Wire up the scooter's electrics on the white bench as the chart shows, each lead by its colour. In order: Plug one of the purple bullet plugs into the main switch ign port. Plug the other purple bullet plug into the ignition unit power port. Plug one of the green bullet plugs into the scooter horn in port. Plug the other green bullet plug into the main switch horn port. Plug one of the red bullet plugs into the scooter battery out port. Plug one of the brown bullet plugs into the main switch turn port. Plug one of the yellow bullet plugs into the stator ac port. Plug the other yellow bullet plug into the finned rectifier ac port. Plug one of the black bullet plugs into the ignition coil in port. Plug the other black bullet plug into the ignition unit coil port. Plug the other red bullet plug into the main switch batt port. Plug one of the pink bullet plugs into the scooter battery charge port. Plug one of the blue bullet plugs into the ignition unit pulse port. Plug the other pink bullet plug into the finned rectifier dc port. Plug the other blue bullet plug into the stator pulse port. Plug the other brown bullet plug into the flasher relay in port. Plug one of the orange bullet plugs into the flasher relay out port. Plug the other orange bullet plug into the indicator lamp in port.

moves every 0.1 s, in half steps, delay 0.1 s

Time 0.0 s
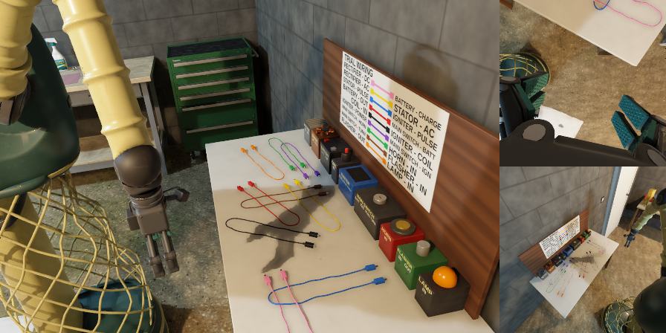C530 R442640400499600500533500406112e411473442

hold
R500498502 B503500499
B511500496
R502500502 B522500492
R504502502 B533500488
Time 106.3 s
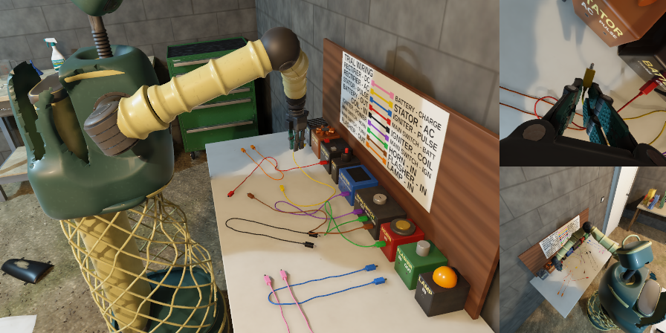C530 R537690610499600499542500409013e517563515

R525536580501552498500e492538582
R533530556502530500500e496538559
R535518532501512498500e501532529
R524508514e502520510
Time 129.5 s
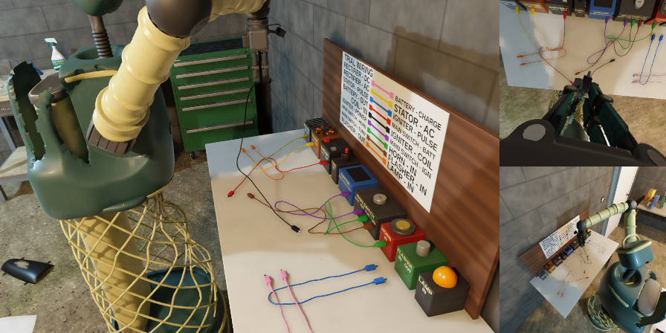C530 R509595544499600500499500400013e475518433

R578624538501492498500e573542552
R567632528501492498500e570548546
R551638520501492498500e566554539
R539642517501492498500e563558536
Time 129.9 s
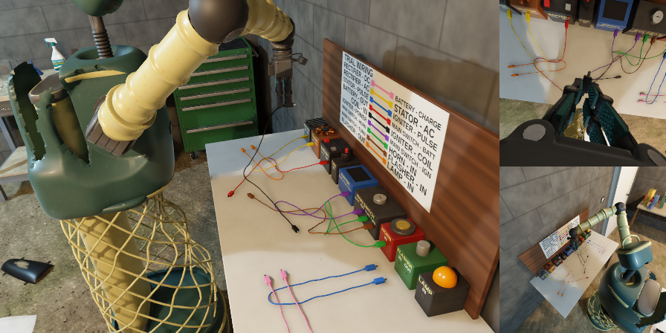C530 R525622551499600499505499400013e491529444

R533646514501492498500e561560536
R530648513501492498500e559564539
R530648513501494498500e556570542
R530648513502494500500e554576544
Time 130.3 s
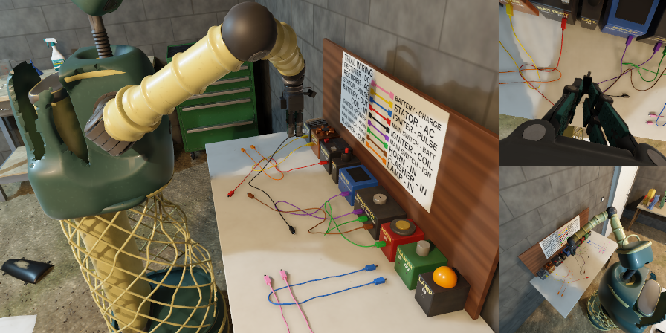C530 R532654554500600499511499401013e504543453

R534644514502494500500e553580546
R545638515501494498500e551582547
R563620519501496498500e545582548
R576596522500496498500e537574548
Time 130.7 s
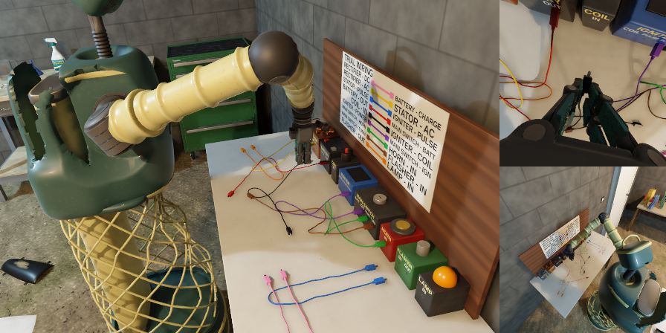C530 R541684557499600500515500401013e515560463

R573562521e525558535
R560532516501498498500
R537512509
R516504504
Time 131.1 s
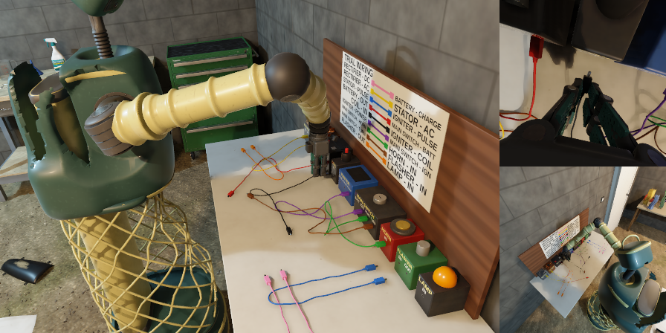C530 R555696561499600500517500401013e519569469

R505502503
R502502501
hold
hold
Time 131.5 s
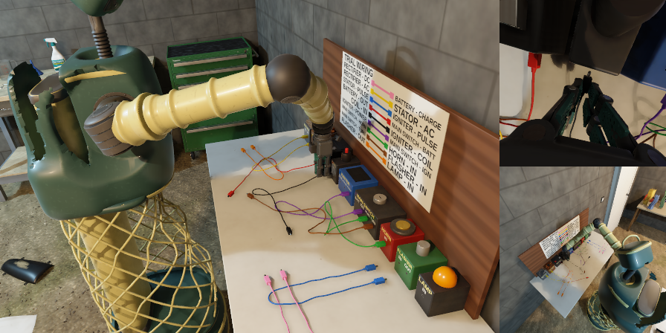C530 R557696561500600500517500402013e519570469

hold
R500498502
R503498505
R508496508
R510498506
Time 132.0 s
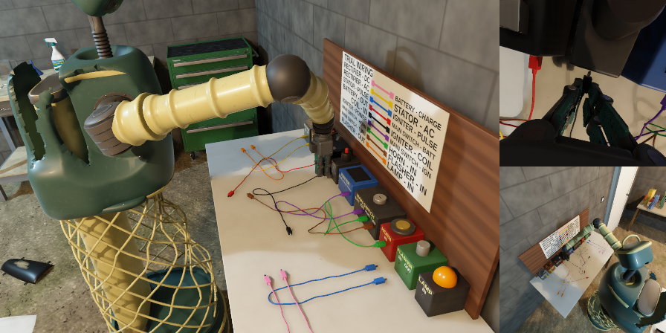C530 R558696562500600500517500402013e519570470

R511500503
R511500501
R511498501
R513498503
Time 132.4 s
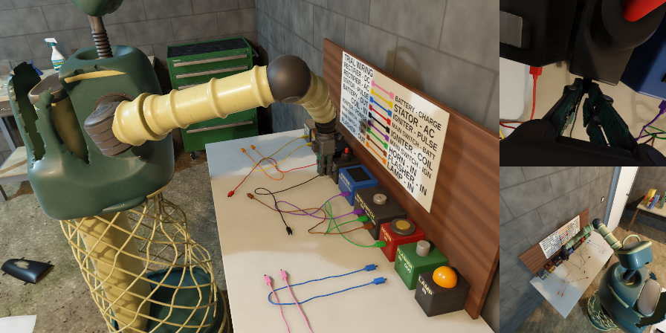C530 R560696562500600500517500402013e519570471

R515498502
R517500504e502508500
R517500504
R500500500500500500500
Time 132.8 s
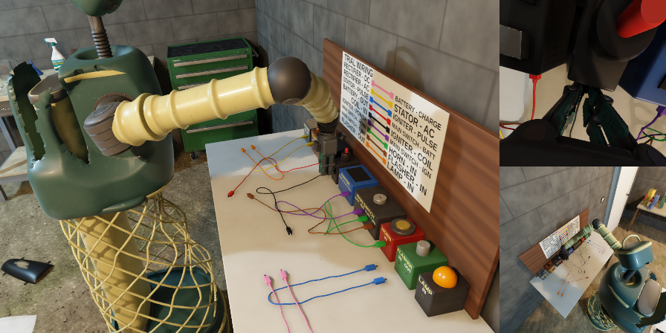C530 R561696563499600499517500402013e520572471

R500500500501500498500
hold
hold
hold
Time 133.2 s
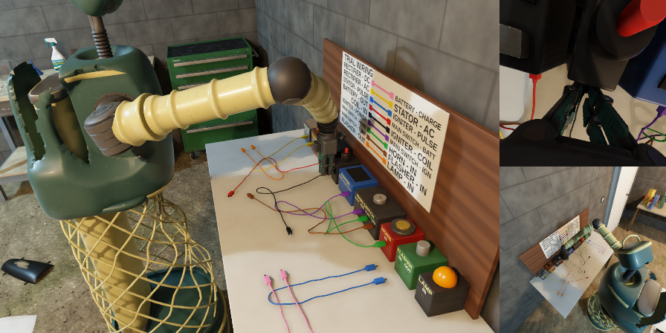C530 R561696563499600500517500402013e520571471

hold
R498500500
R496500501
hold
hold
R500498500500500500500
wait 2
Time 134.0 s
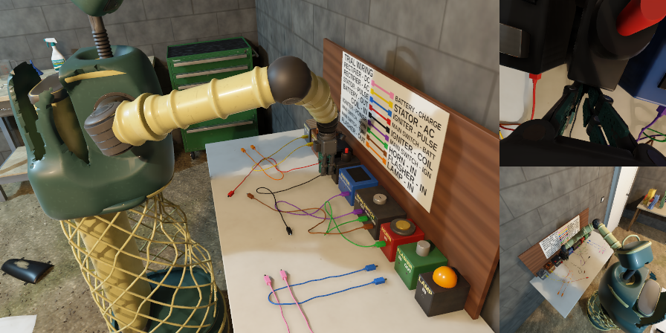C530 R561696563500600500517500402013e520571471

hold
R498500500500500500517
hold
hold
hold
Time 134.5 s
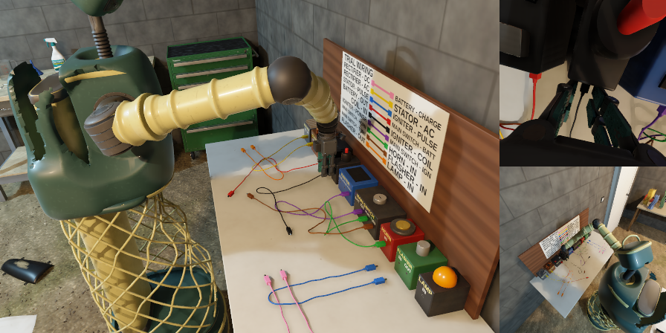C530 R561696563500600500517500402030e520571471

R498492499
R493476496
R482462480500502500504
R464462449500504500500e477462444
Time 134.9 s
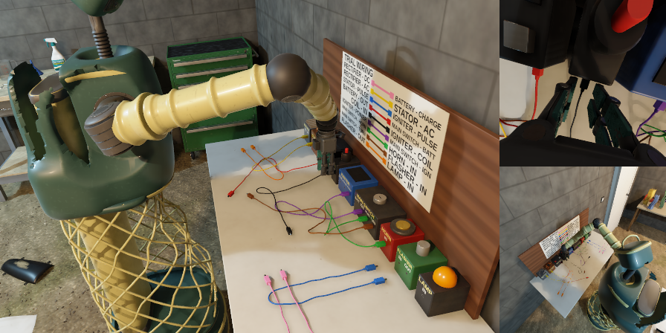C530 R559691561500600500517500401031e518567468

R449470420500514500500e469460419
R439484400500536500500e463460412
R434498395500558502500e459462413
R430508396499570502500e459468420
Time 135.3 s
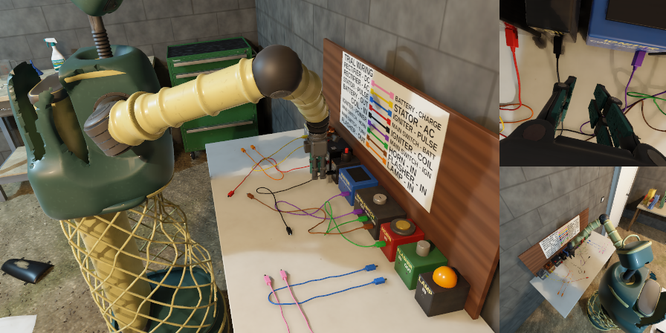C530 R546687540501600501491501400034e510558450

R431514398499576502500e458472424
R433516399500580502500e457478428
R436518401499580502500e455482429
R435518399498578500500e453488427
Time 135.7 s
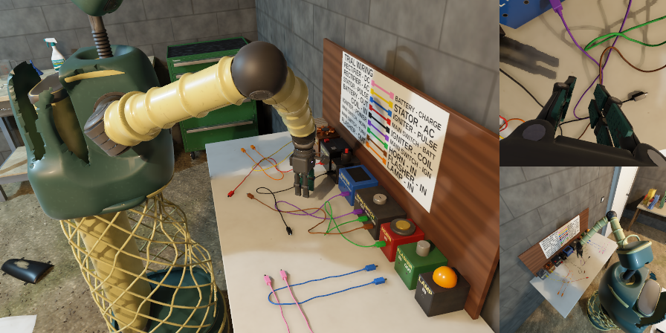C530 R531691518500600501437501422034e500553433

R436520401498574500500e450492424
R440522410499562502500e455504429
R450528426499548502500
R466534449498532500500
